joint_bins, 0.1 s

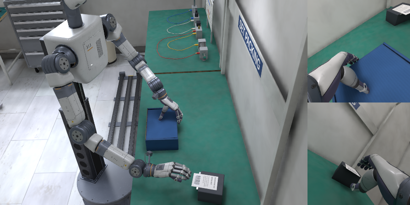R joints 17 14 -10 52 -6 26 22, 689 -274 887, 81 12 -57, 57 9 82, 62, tips 15 8 125, 21 85 125, 4 86 125, -12 86 121, -27 88 109. L joints 16 24 -46 104 8 -70 67, 488 74 888, -5 -28 -96, -97 -20 11, 95, tips 15 8 124, 21 -102 125, 4 -102 126, -12 -101 122, -27 -101 104. Torso joints 861. Base. Camera 994 -1134 2064, -35 70 -62, 92 39 -7

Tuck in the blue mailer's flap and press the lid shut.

129 128 128 126 128 129 128 160 128 131 128 128 125 128 128 125 128 128 126 128 128 126 128 130 129 130 130 133 125 126 241 127 126 128 128 130 128 128 130 128 128 130 128 128 129 129 128 128 128 128
